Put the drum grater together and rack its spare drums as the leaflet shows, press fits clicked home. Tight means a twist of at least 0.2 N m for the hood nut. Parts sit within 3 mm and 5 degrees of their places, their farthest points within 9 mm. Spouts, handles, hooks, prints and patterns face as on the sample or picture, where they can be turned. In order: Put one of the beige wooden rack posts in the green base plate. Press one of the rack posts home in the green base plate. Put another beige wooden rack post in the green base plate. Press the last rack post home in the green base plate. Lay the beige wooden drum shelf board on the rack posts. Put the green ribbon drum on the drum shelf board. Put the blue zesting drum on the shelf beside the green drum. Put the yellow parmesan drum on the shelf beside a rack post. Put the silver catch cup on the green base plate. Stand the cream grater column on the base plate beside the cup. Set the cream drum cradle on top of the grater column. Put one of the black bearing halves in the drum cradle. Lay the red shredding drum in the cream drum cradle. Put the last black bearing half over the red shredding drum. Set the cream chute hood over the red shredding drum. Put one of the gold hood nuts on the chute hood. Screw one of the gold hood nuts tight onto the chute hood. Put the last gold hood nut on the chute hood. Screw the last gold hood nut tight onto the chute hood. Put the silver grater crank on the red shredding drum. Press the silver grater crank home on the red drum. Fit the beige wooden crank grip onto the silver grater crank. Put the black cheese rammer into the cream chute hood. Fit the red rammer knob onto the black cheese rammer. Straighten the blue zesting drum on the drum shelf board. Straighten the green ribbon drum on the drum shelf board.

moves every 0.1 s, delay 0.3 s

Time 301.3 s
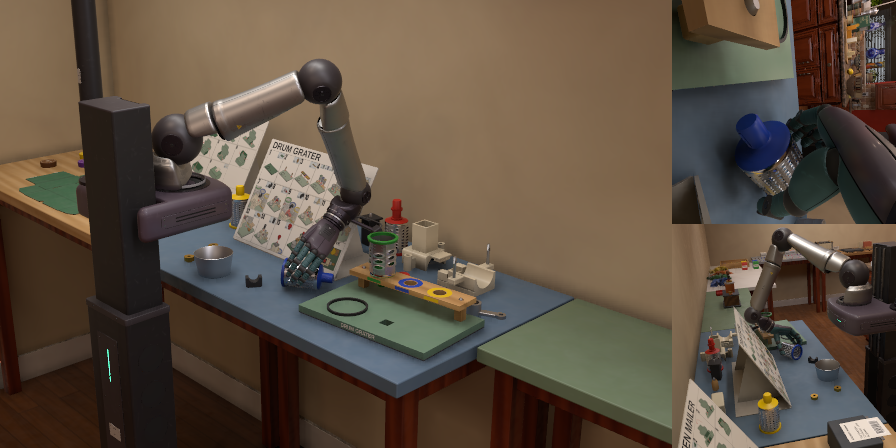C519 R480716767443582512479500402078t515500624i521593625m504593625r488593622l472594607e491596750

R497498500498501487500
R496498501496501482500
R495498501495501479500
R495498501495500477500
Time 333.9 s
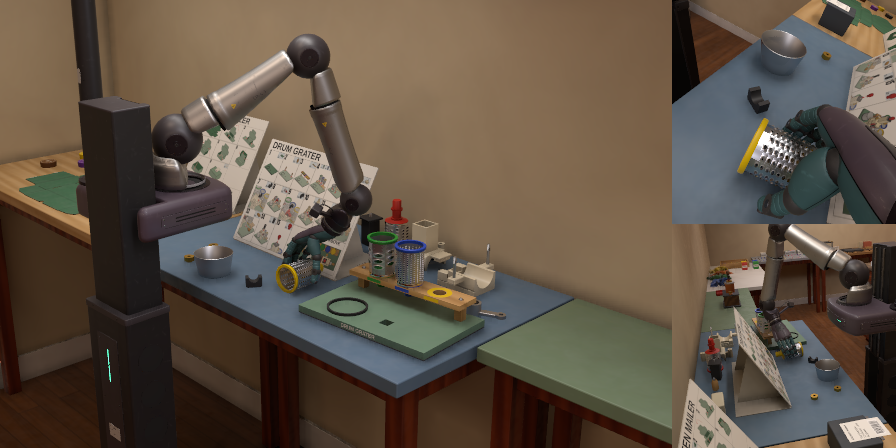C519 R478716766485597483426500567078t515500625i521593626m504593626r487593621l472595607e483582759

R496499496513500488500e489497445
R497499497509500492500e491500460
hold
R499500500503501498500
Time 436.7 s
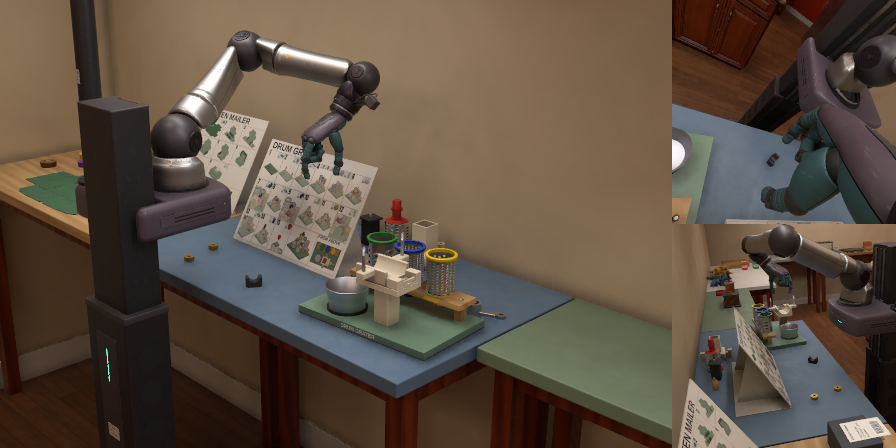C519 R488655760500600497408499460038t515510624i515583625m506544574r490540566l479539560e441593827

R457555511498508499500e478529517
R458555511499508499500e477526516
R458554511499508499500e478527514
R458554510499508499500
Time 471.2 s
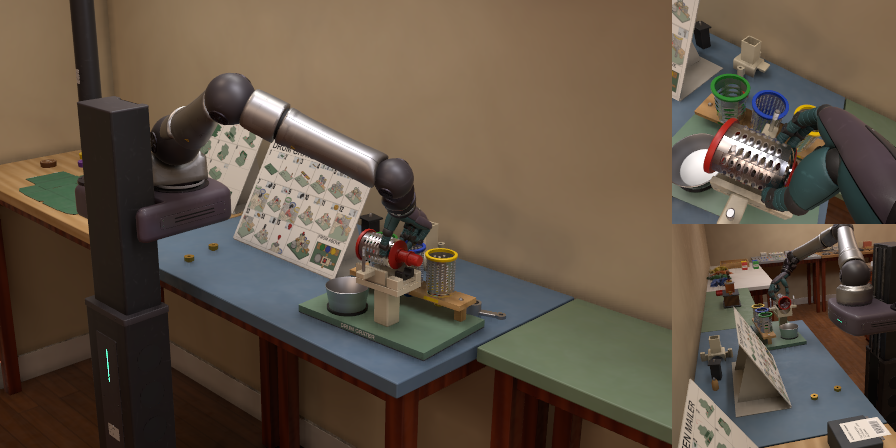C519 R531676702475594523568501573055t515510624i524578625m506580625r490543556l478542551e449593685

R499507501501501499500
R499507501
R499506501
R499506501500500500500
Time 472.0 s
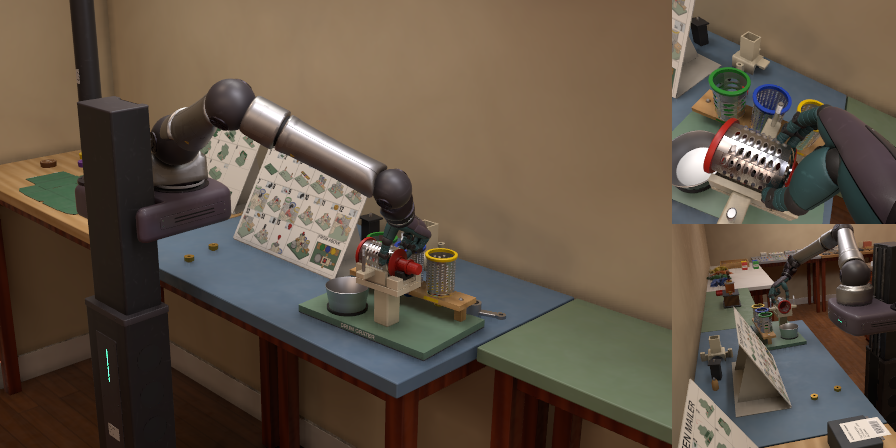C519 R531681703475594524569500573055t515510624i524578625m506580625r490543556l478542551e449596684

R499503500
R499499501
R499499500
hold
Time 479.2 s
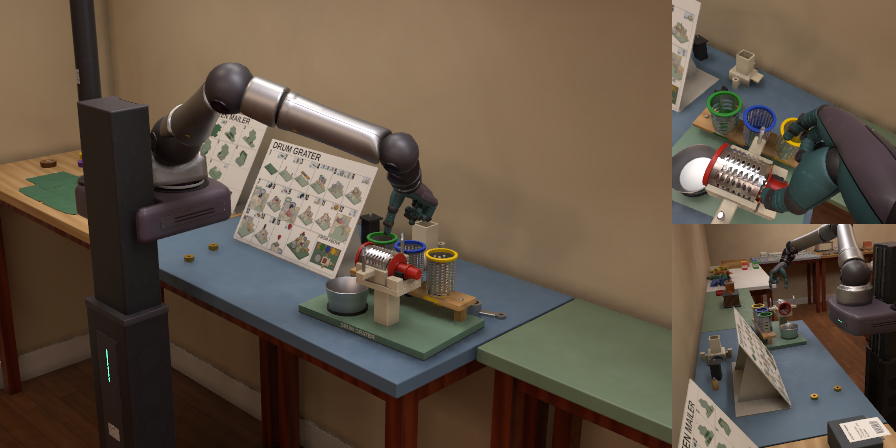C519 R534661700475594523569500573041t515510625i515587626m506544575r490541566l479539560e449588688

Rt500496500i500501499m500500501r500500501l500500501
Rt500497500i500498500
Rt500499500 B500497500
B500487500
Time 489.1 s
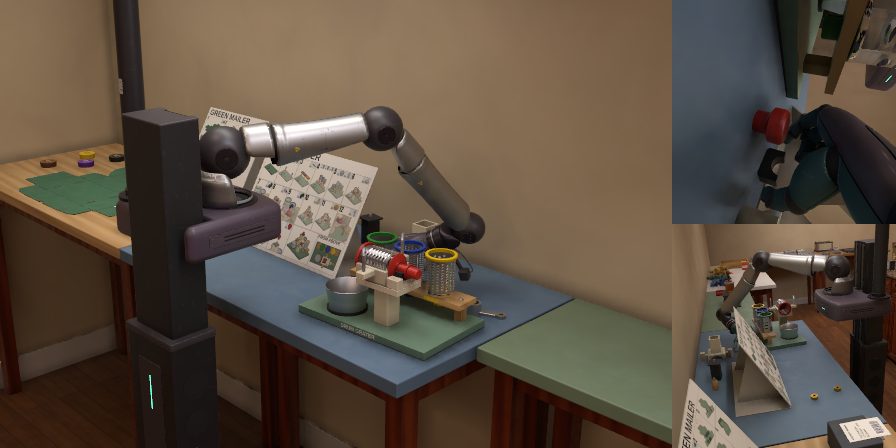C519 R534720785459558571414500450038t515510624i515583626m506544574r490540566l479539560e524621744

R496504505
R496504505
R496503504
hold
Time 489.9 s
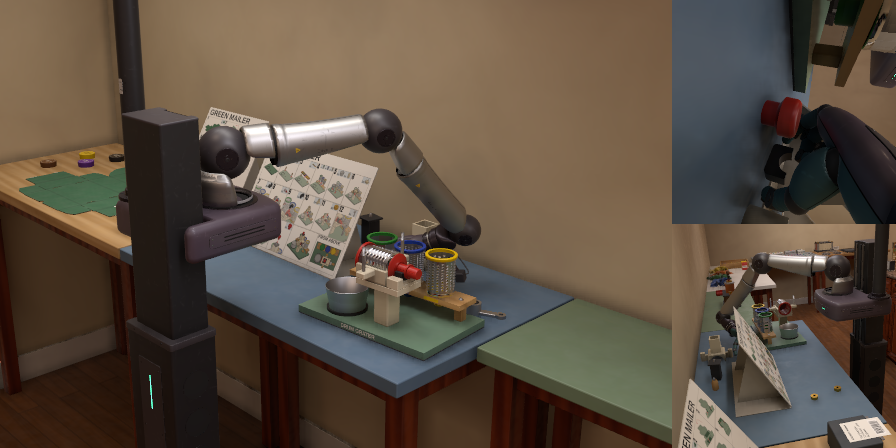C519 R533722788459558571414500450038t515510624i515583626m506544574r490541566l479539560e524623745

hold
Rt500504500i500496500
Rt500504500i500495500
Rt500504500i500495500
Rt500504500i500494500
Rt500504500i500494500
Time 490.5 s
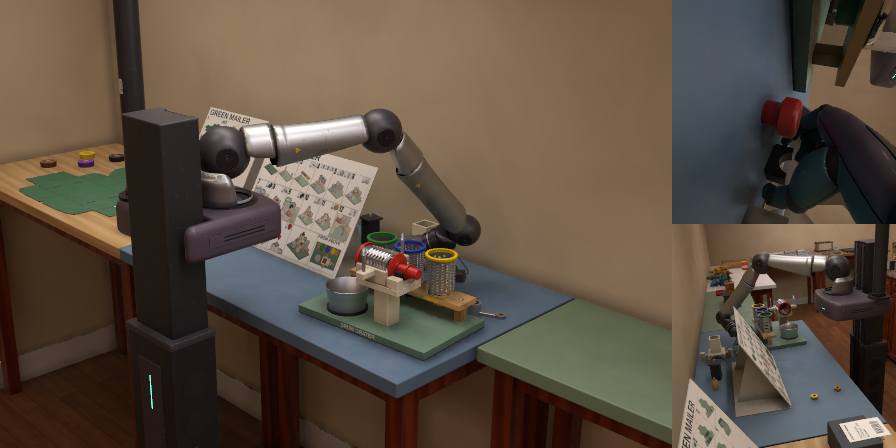C519 R533722788459558571414500450032t515514624i515579626m506544574r490540566l479539560e524623745

Rt500504500i500494500
Rt500504500i500493500
Rt500503500i500495499
Rt501509498i501490497m500500498r500500498l500500498
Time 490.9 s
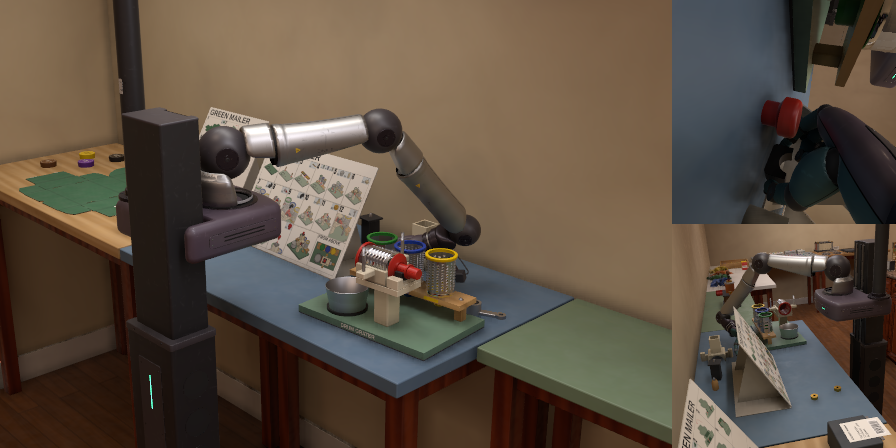C519 R533722788459558571414500450024t515519624i516572626m506544574r490541566l479539560e524623745

Rt501517496i502484495m500500497r500500497l501500497
Rt501519496i502484496m500500497
Ri502483496m500500497r500500497l501501497
Rm500500497r500500497
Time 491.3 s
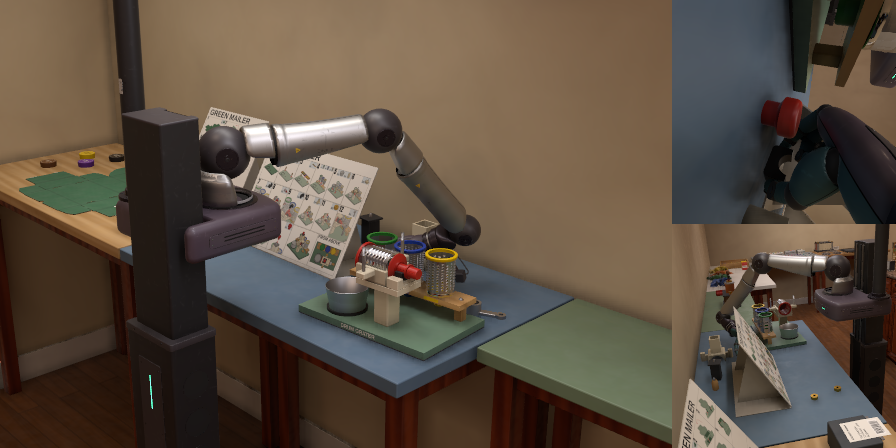C519 R533722788459558571414500450023t515519624i516570625m506544573r490541565l479539559e524623745

Rm500500497l500500498
R499498500m500500497r500500497l500500498
R499494500
R499486500m500500497r500500497l500501498
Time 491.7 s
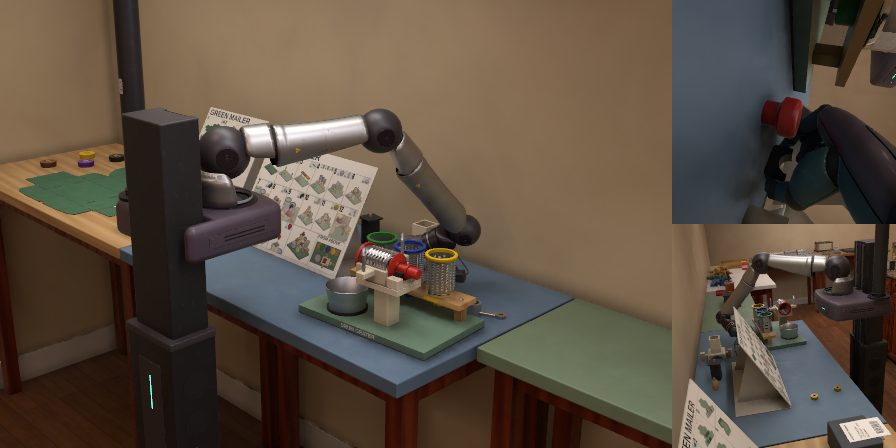C519 R533722788459558571414500450022t515520624i516569626m506544569r490540561l479540555e524623745

R499475500501498498500
R500463500502495495500m500500497r500501498l500501498
R500451500504492492500
R499442500505488490500e486444499
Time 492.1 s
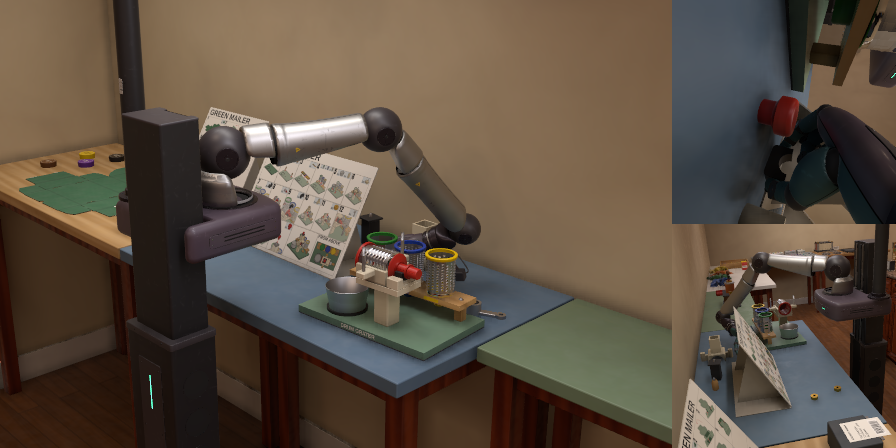C519 R533720788459558571414500450022t515520624i516569626m506544566r491540558l479540553e524620745

R499436500506486488500m500501499r499501499l500501499e481440498
R499432500506484486500e477439498
R499431500506484486500
R498431501506484485500t502518496r500501499
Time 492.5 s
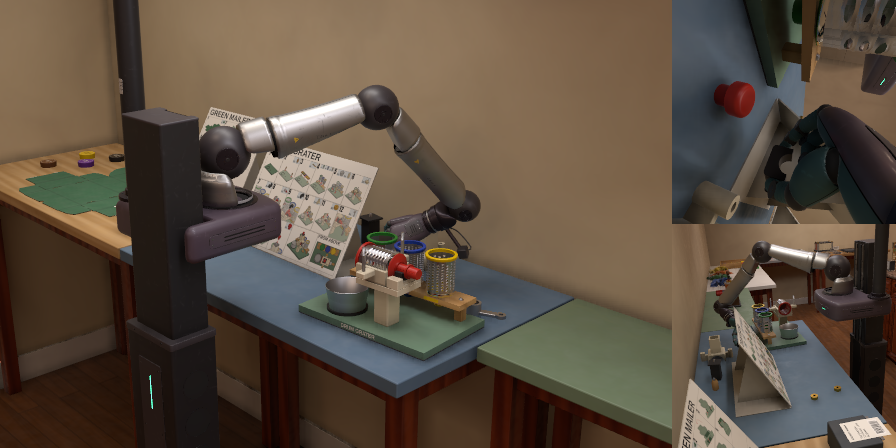C519 R533704788458558569419510442022t515520624i516569626m506544564r491541557l478541551e520602745

R497433503506484486500
R493435506507484486500
R487439512507484486500
R479443518507484486500
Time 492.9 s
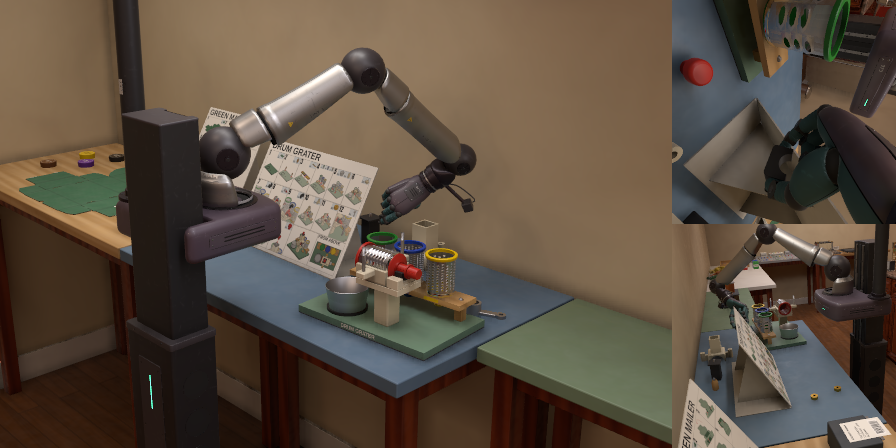C519 R533682789456561565433526430022t515520624i516569626m506545563r490542556l478542551e510582745

R473446524506484486500
R469449527506484486500
R468450529506484486500e459467497
R470455527506485487500
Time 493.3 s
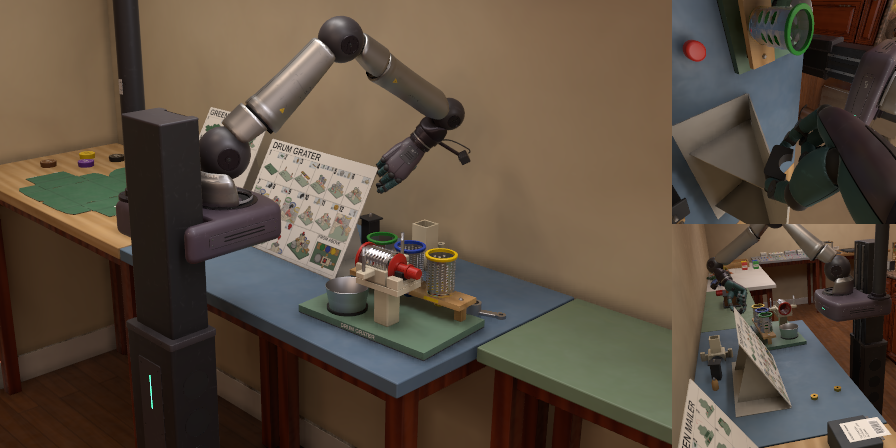C519 R528662793454564562452541422022t515520624i516570626m506545563r490543556l478542551e497567744

R474461523505488489500
R481471516504491492500
R488482509503494495500
R493490504
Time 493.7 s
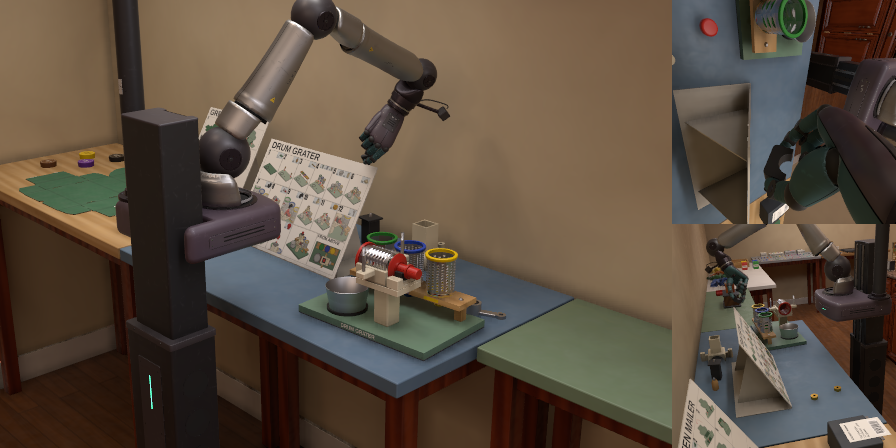C519 R519647802454567558474552419022t516520624i516570626m506545563r490543556l478542551e484557744

R497496501
hold
hold
hold
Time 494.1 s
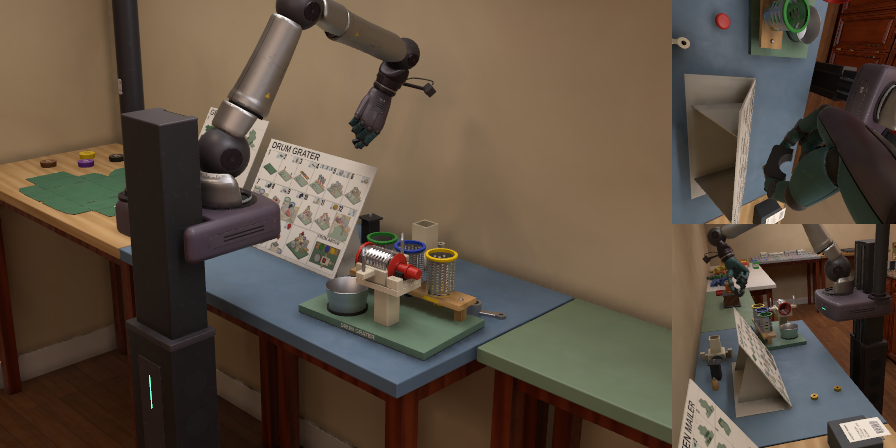C519 R515641805454568557482556419022t516520624i516570626m506545563r490543556l478542551e480555743

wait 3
R500499498
hold
hold
B498499500
B492494500
B482487500
Rt500518496 B470479500
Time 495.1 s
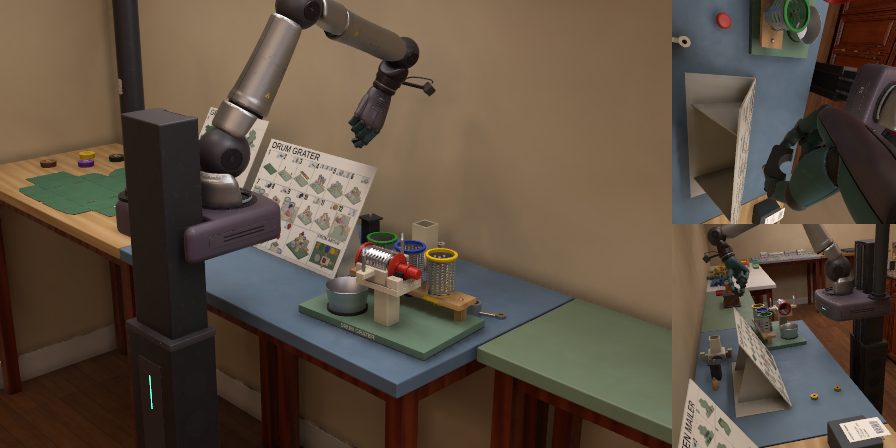C519 R515641805454568557482556419022t516520624i516570626m506545563r490543556l478542551e480555743

B461473499
B454467499
R500500499 B450464499
B447462500
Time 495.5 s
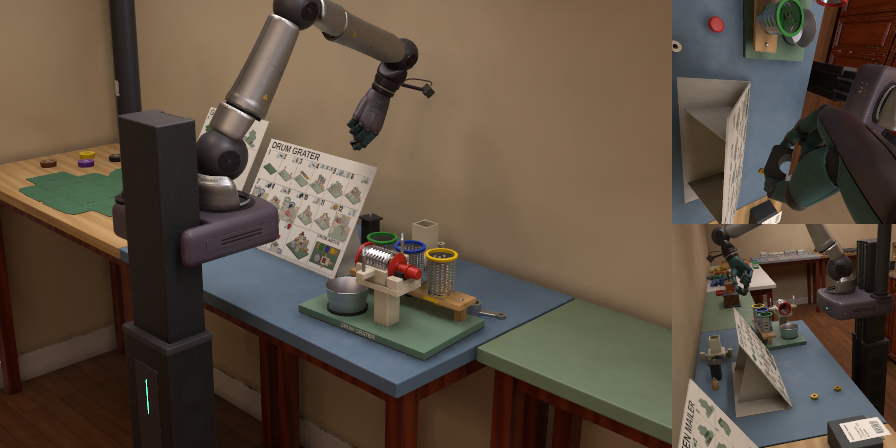C519 R513641795454568557483556419022t515520624i516570626m506545563r490543556l478542551e477555729

B446462500
B447462500
B451465499
B457469499
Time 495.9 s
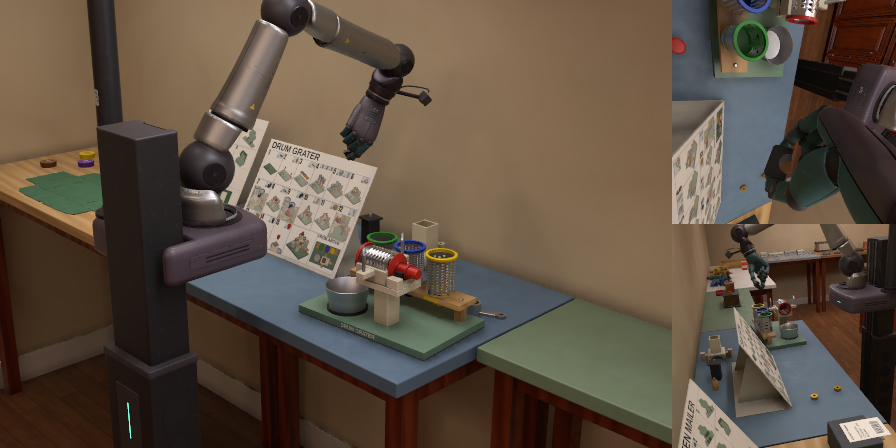C519 R508641769454568557482556419022t515520624i516570626m506545563r490543556l478542551e473555703

B464475499
B473481500
R499500501 B484489500
B494495500
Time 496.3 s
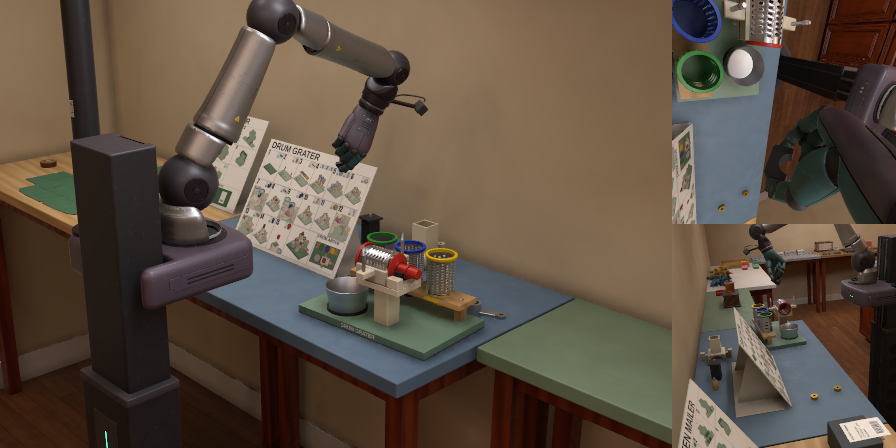C519 R504641744454568557482556419022t515520624i516570626m506545563r490543556l478542551e469555681

hold
hold
hold
hold
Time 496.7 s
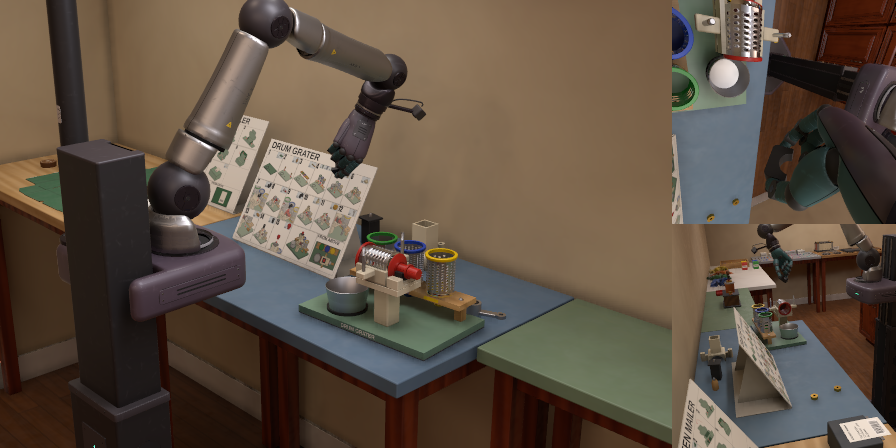C519 R503641737454568558482556419022t515520624i516570626m506545563r490543556l478542551e468555675

R499499498
R498502500501498498500
R496506503502496496500
R492513506503492493500
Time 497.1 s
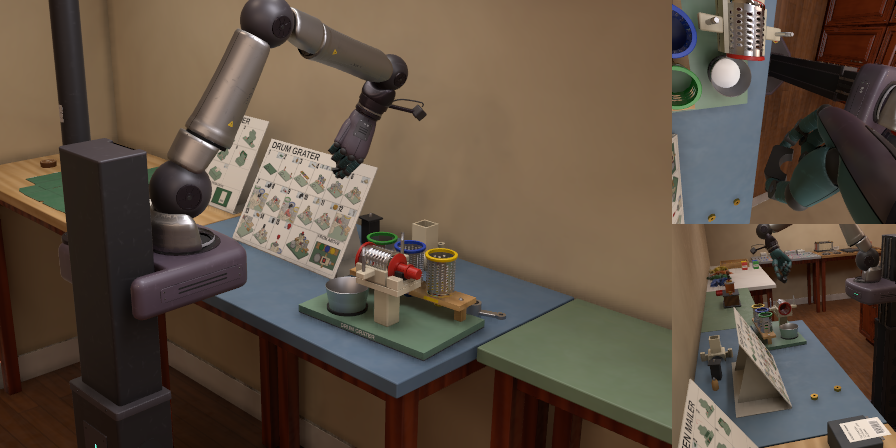C519 R503641738454568557482556419022t515520624i516570626m506545563r490543556l478542551e468555675

R489519508504489490500
R486525510506486487500
R484528512507484485500
R483529513507483484500t503518496
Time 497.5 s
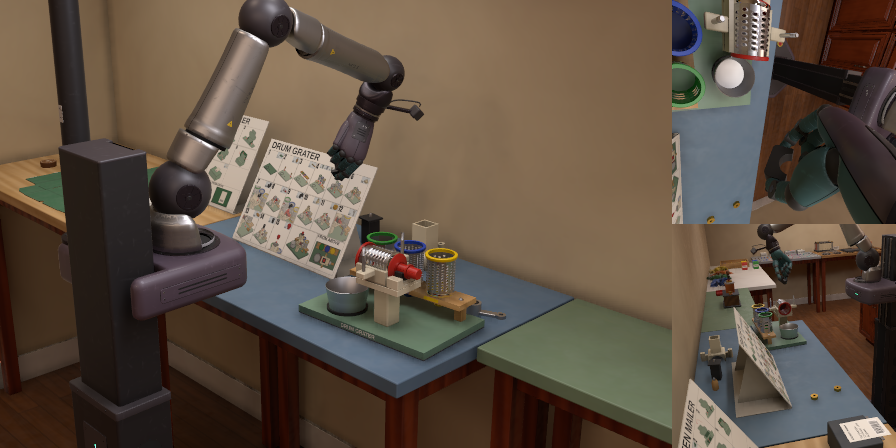C519 R501644739454569556489559420022t515520624i516570626m506545563r490543556l478542551e466554676

R483530514507483484500
R483530514507483483500
R483530513507483483500
R483530513507483483500
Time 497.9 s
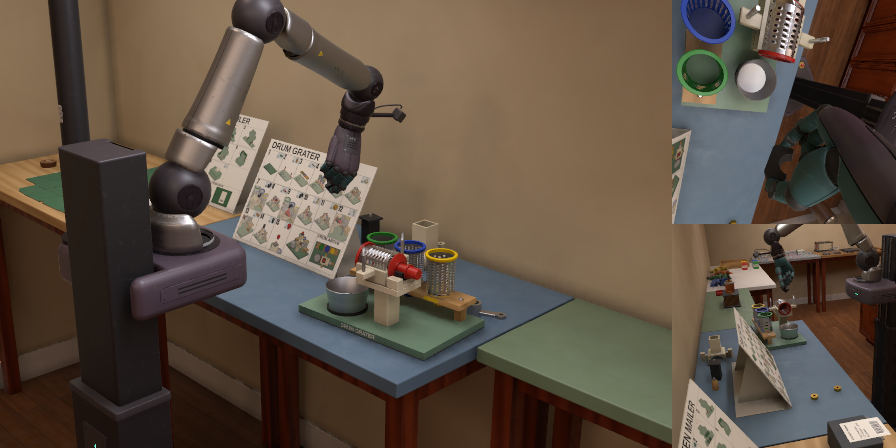C519 R497653743456572553513564424022t515520624i516570626m506545563r490543556l478542551e463553677

R482530513507483484500
R483530513508482484500
R483530513508482484500
R483530513507483484500t501518496
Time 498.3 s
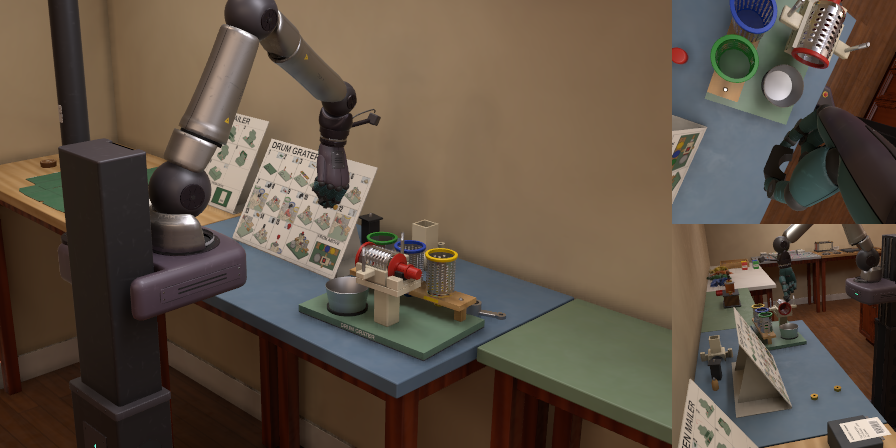C519 R491663748460576551539565435022t516520624i516570626m506545563r490543556l478542551e460552679

R483530513507483484500
R483530513507483484500
R483530513508483483500
R482530513508483483500
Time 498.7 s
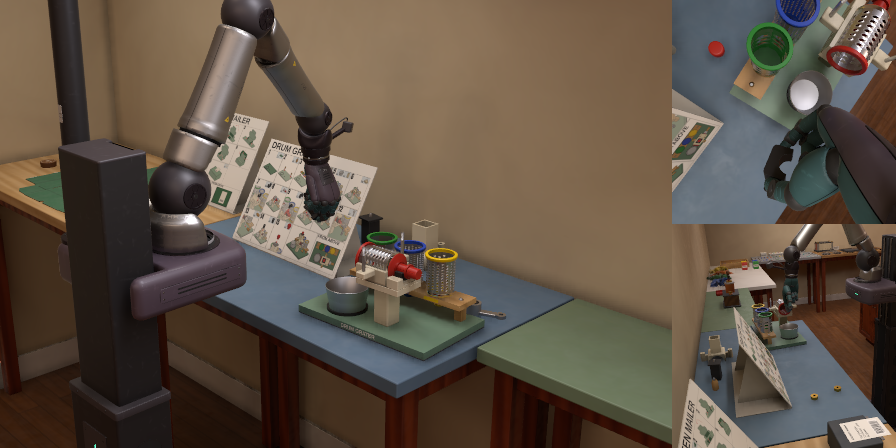C519 R486674753464579549563560450022t516520624i516570626m506545563r490543556l478542551e458553685

R482530513508483484500
R483528512507484485500
R484526511506485487500
R484525510506485487500
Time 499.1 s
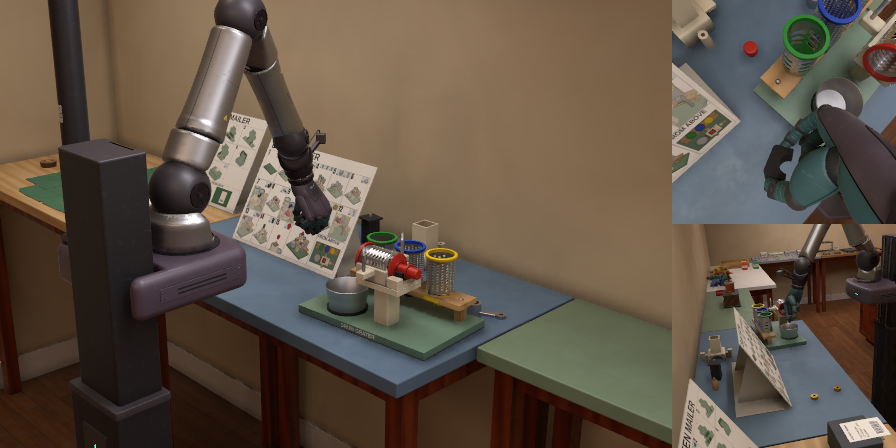C519 R481684758469581549581550469022t516520624i516570626m506545563r490543556l478542551e450556696

R484526511506485486500
R484527512507484484500
R484527514508483483500
R485527515508482482500
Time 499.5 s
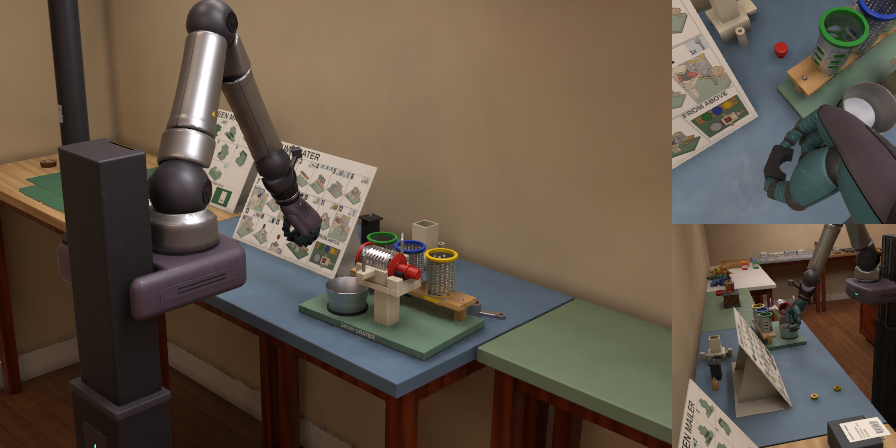C519 R476694762472582550591538487022t516520624i516570626m506545563r490543556l478542551e429565715

R485528514508482483500t500517496
R485529513508483484500
R485530511508484485500
R487529509507487487500e454575502
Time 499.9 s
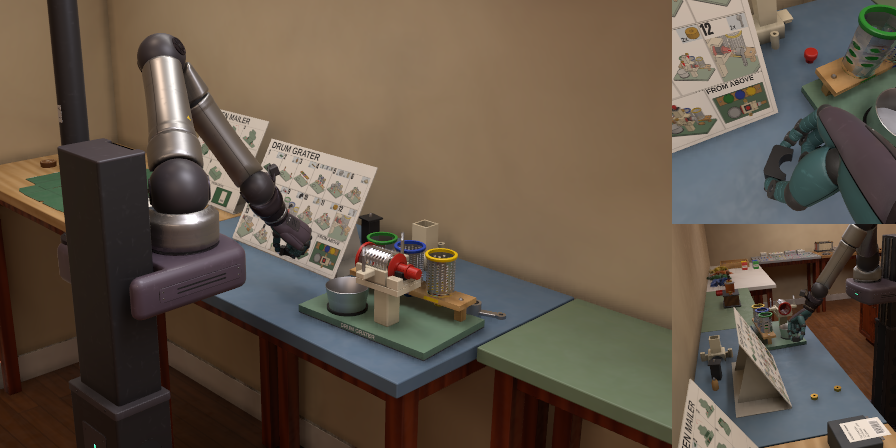C519 R471703766478583551597521508022t516520624i516570626m506545563r490543556l478542551e401589728

R491527506505490490500e467563499
R494523503503494494500e479546498
R497517501e490529499
R499510500e494516499
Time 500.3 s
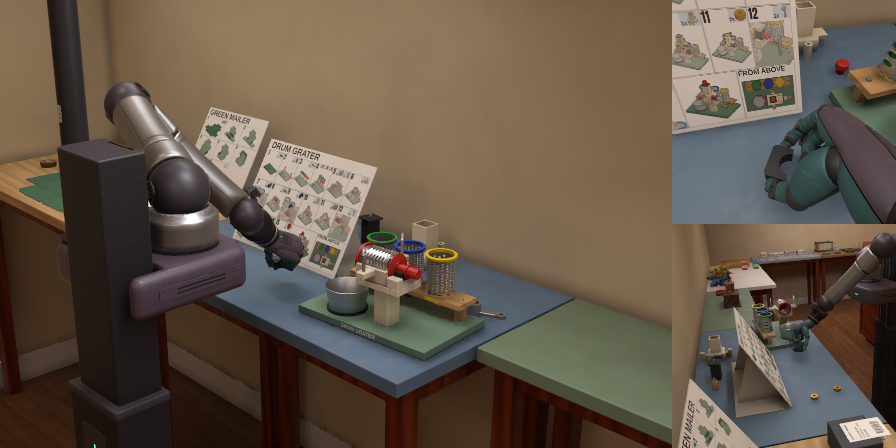C519 R466713771482582554596504526022t515520624i516570626m506545563r490543556l478542551e385613730

R500505499e497509499
Re500503500
hold
hold
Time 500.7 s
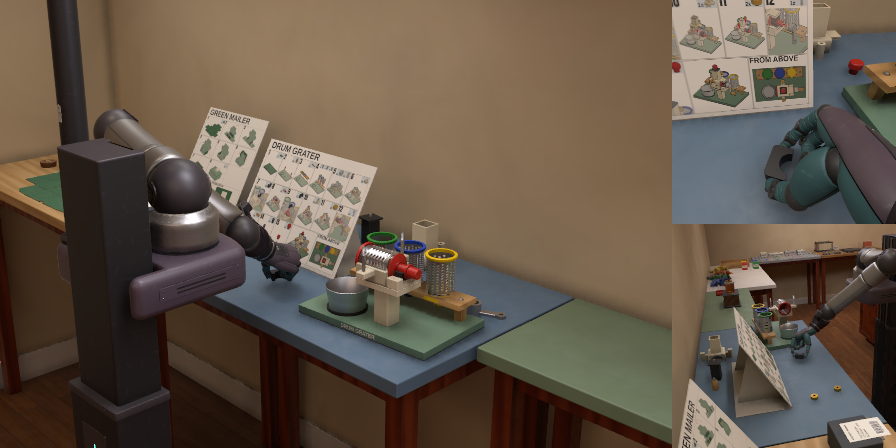C519 R465719772483582555595500530022t515520624i516570626m506545563r490543556l478542551e382621730

hold
hold
hold
hold
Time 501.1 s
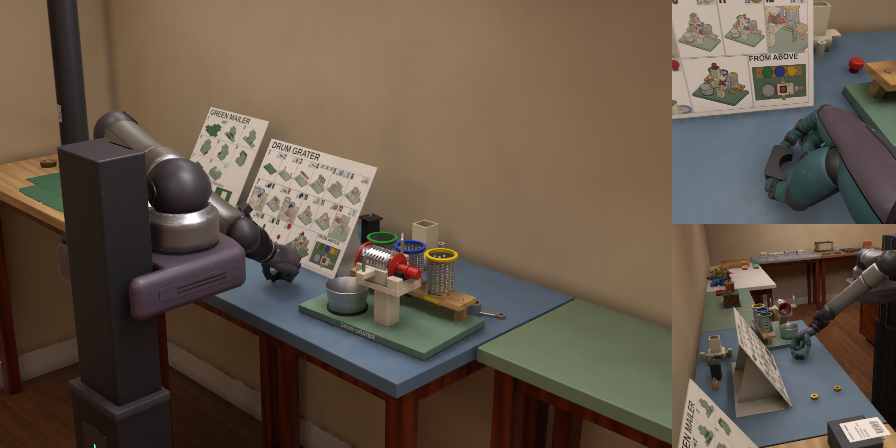C519 R465719772483582555595500530022t515520624i516570626m506545563r490543556l478542551e382621730

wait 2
R501500499
R501501499
R501504500
R501505500501500501500
R501506500
R501506499
R501506499t502518496
R501506499
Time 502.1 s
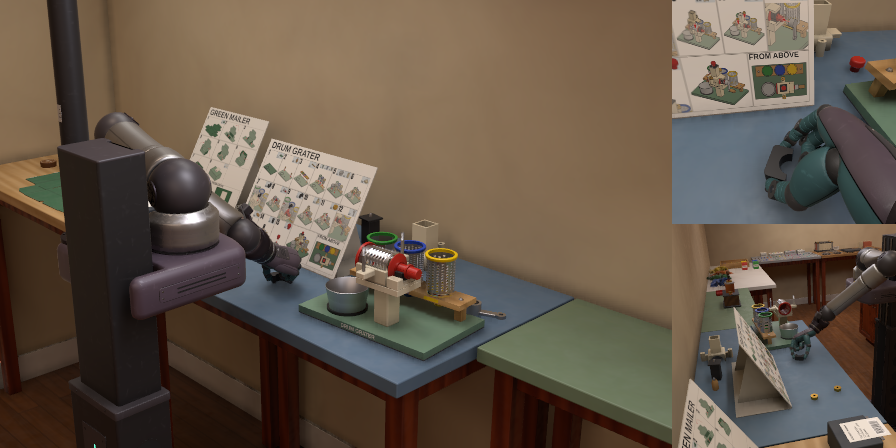C519 R466720772483582555595500530022t515520624i516570626m506545563r490543556l478542551e383622731

R501503500501501501500
R500499499500500500500
hold
hold
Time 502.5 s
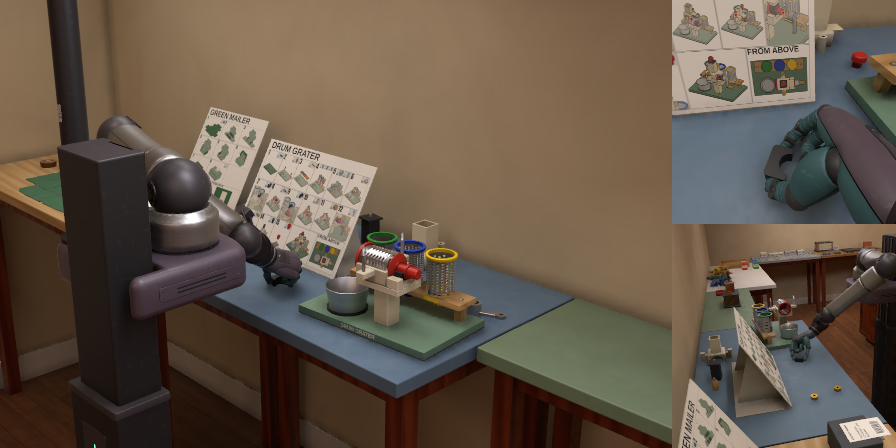C519 R466722772483581556596500530022t515520624i516570626m506545563r490543556l478542551e384624731

hold
hold
hold
Rt501516497i501484496
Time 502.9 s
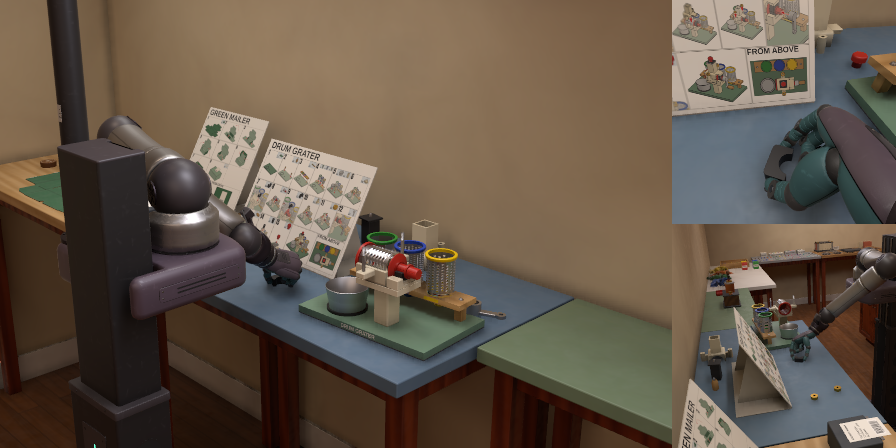C519 R466722772483581555596500530022t515520624i516570626m506545563r490543556l478542551e384624731

Rt501507499i501493499
Rt500499500i500501500
Rt500497500i501503500
Rt500496500i500504500
Rt500491500i500511500m500499504r500498502l500499501
Rt500494500i500509500m500499507r500498506l501498505
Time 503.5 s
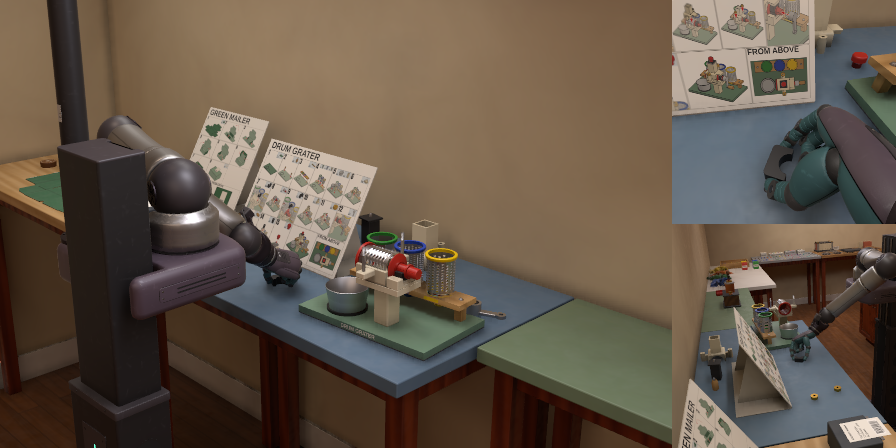C519 R466722772483581555596500530024t516519624i515571626m506545563r490543556l478542551e384624731

Rt500497500m500499507r500499505l500498504
Ri500501500m500500506r500500503l501498504
Rm500500504r500500502l500499504
Rm500500503r500500502
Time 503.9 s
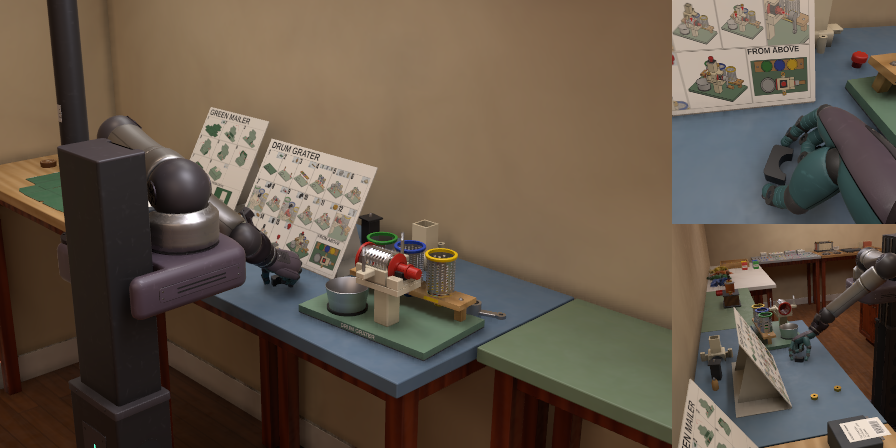C519 R466722772483581555596500530036t515512624i516581626m506543568r490541560l478540554e384624731

R500499500498501500500r500500502l500501503
R500499500496501499500r500500502l501500502
R499498501490500497500r500500502
R499498501485500495500r500500502
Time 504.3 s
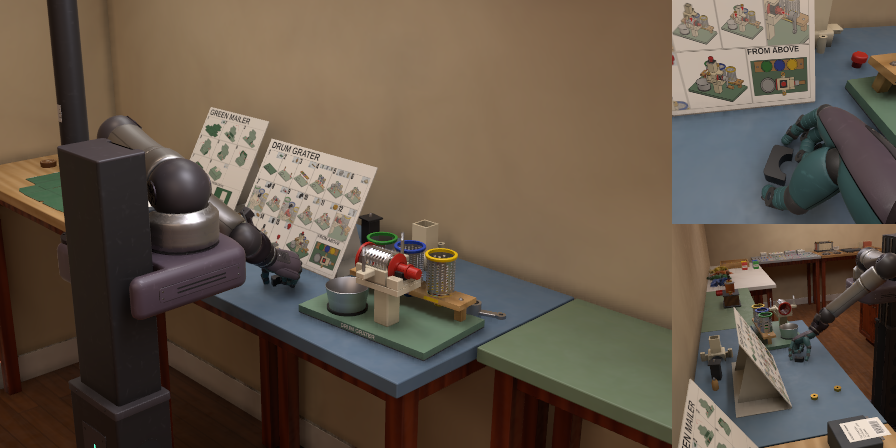C519 R466722772483581555596500530035t515512624i516581626m506543573r490541563l478539558e384623731

R498497502480500494500r500500502
R499498502477500493500
R498498503476500492500
R499498503476499492500i499500499
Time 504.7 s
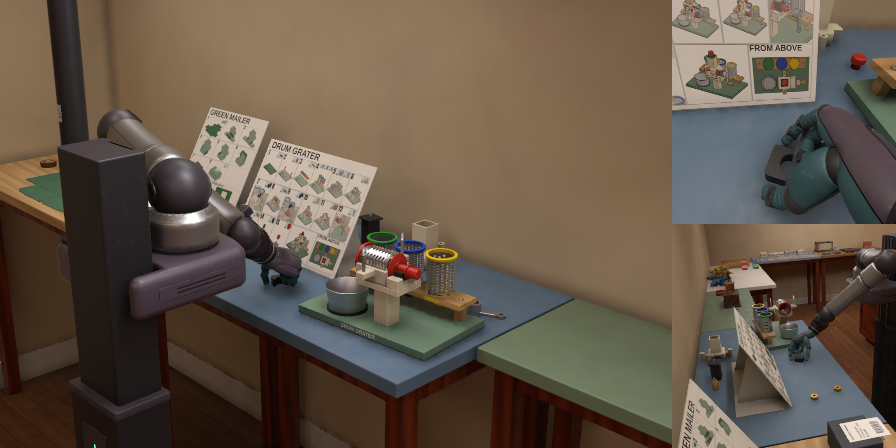C519 R466722772486588546596501529035t515512624i516581626m506543574r490541565l479539560e385616731

R498498503476499492500
R499499503476500493500
R499499503476500492500
R499498503476500492500t499500500
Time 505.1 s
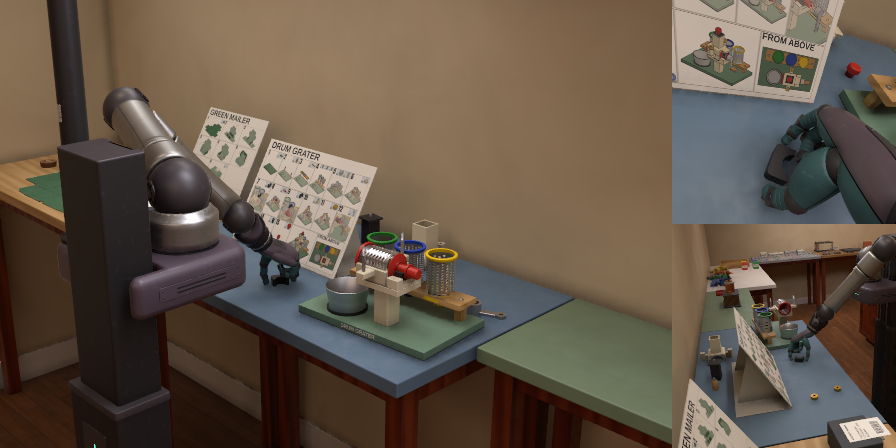C519 R465722773493598521596500529035t516512624i515581625m506543574r490541566l479539560e391604731

R498498503476500492500i500500501e531491507
R498499503476500493500
R498499503476500493500
R498500503476500493500
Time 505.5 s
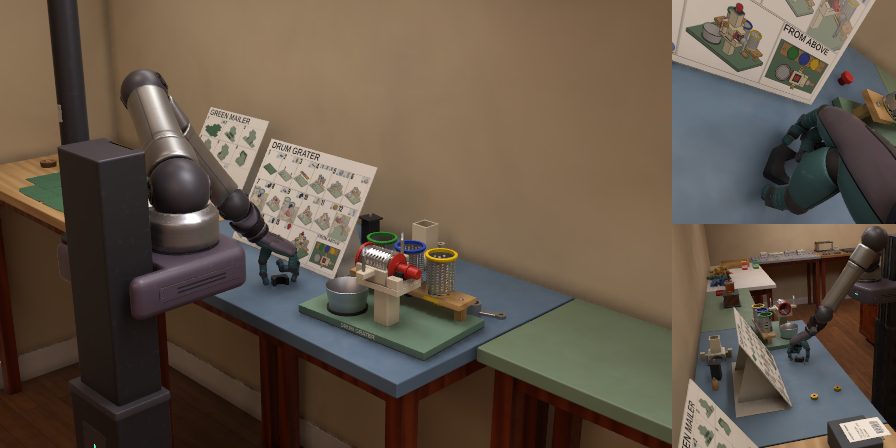C519 R465722773502600493596500529035t515512624i515581625m506543574r490541566l479539560e402598733

R498501502476500493500
R498502502477500493500
R499501501480500494500
R499501500485500495500
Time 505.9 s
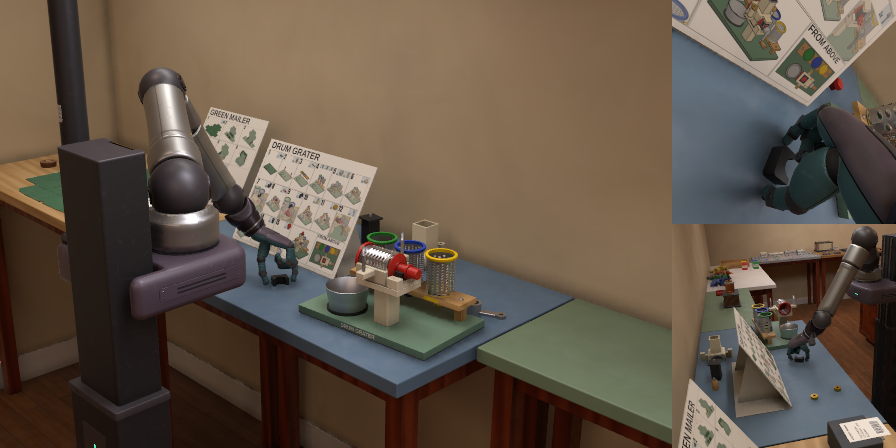C519 R465722774510594467596500529035t515512624i515581626m506543574r490541566l479539560e409601736

R499500499491500497500
hold
hold
R500499499
